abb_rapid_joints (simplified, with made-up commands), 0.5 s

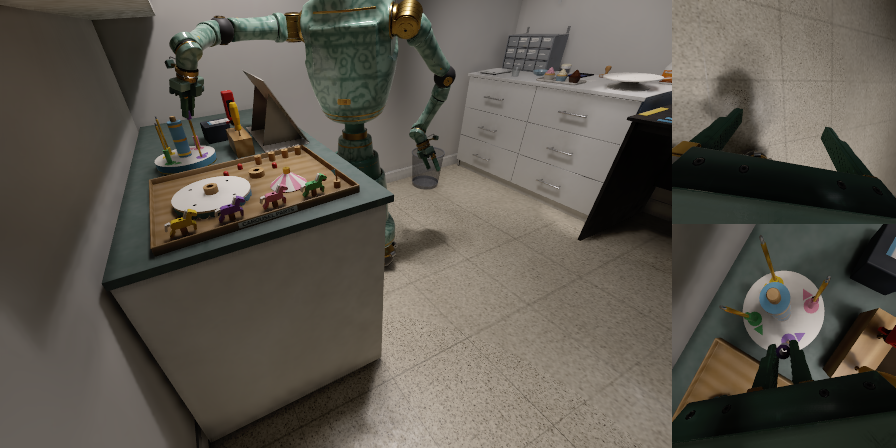R joints 101 39 -104 59 -136 108 76, 601 -430 992, -1 -36 -93, -100 1 1, 17. L joints -31 34 -60 66 -24 -63 62, -124 393 538, 8 46 -89, 84 45 31, 110. Torso joints 334. Base. Camera 1484 435 1233, -78 -30 -55, -32 95 -6
T_ROB_R: MoveAbsJ [101.1,39.4,-104.4,58.9,-135.8,108.4,76.0], v10, fine, tool0;
T_ROB_R: g_MoveTo 16.6;
T_ROB_L: MoveAbsJ [-30.7,34.4,-60.5,66.0,-24.1,-63.2,62.0], v10, fine, tool0;
T_ROB_L: g_MoveTo 110.0;
Set_torso [334.1];
Set_base [0.0,0.0,0.0];

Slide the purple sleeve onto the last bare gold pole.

T_ROB_R: MoveAbsJ [97.0,38.7,-103.3,57.4,-135.7,104.7,78.2], v80, fine, tool0;
T_ROB_R: g_MoveTo 11.9;
Set_base [0.0,-0.1,0.0];
